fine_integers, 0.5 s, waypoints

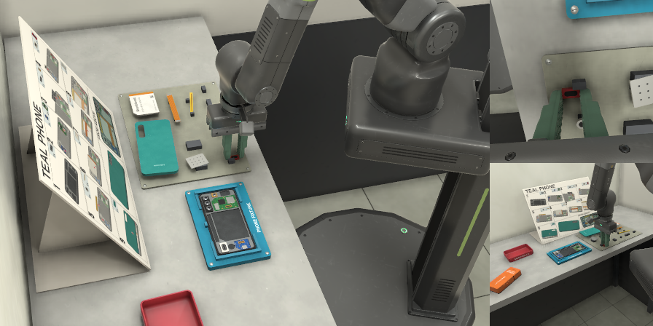R 395 154 14, 0 0 -100, 91 42 0, 18. Camera 285 1229 1060, 6 -71 -71, -99 -14 6
39514,15421,1393,16955,26386,-12,1812

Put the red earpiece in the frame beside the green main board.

39585,15747,4063,16935,26393,-11,1540
